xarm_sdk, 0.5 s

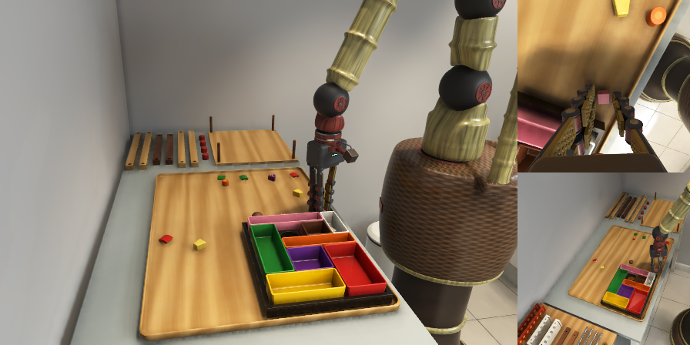R 390 225 894, -1 0 -100, -71 -71 1, 25. Base. Camera 422 1164 1379, 13 -91 -39, -99 -15 3
arm.set_servo_cartesian([390.2, 225.0, 894.3, 179.5, 0.3, -44.8])
arm.set_gripper_position(163)
base.move(0.0, 0.0, 0.0)

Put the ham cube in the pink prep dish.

arm.set_servo_cartesian([390.0, 224.7, 892.9, 179.7, 0.2, -44.8])
arm.set_gripper_position(92)
base.move(-0.1, 0.0, 0.0)
